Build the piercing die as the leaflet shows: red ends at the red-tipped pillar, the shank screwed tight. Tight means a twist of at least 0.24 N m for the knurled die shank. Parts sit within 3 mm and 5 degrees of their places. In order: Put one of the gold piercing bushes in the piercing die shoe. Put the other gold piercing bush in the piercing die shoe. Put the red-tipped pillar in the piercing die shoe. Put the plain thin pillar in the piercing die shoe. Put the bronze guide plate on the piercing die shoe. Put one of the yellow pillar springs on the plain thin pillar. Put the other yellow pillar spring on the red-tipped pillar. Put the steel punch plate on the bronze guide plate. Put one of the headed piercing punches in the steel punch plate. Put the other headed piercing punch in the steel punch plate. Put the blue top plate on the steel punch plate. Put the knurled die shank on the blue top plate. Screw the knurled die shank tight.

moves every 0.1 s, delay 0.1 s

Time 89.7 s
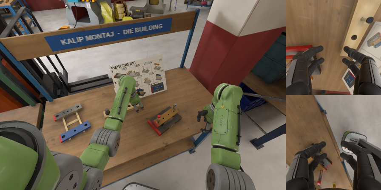C549 R584658330500600500502500400037t518474646i518527647m482527647r482473647e561610257 L488680375518598510449501586052t519534646i518466647m482466646r482534647e464626294

L457499462503503496500
L459500459502503496500
L460500458501503496500
L460500457501503496500
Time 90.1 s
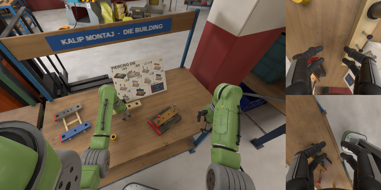C549 R584658330500600500502500400037t518474646i518527646m482527647r482473647e561610258 L470679360524596514453500588052t519534646i518466647m482466646r482534647e456632277

L461500458501502496500
L461500458501502496500
L460500458501503496500
L459500457501503496500
